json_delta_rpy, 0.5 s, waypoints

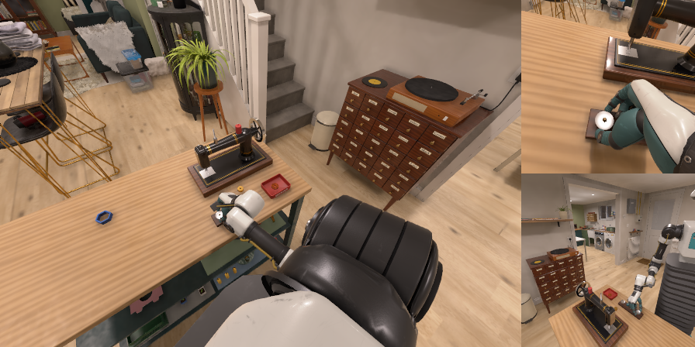R 423 -260 33, 20 37 -90, 88 -47 0, 20, tips 15 20 125, 15 68 125, 7 43 74, -10 40 66, -22 39 60. Base. Head -49 49. Camera 42 -63 732, 43 -50 -75, -76 -65 0

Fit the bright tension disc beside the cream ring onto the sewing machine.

{"arm": {"position": {"x": -0.1, "y": 0.0, "z": 0.0}, "grip": 0.04, "thumb": {"thumb_x": 0.0, "thumb_y": 5.9, "thumb_z": -1.1}, "index": {"index_x": 0.9, "index_y": -6.8, "index_z": -1.1}, "middle": {"middle_x": 0.0, "middle_y": 0.1, "middle_z": -4.1}, "ring": {"ring_x": 0.0, "ring_y": 0.0, "ring_z": -3.0}, "little": {"little_x": 1.1, "little_y": 0.5, "little_z": -2.6}}, "base": {"forward": -0.1, "left": -0.1, "turn_left": 0.0}}
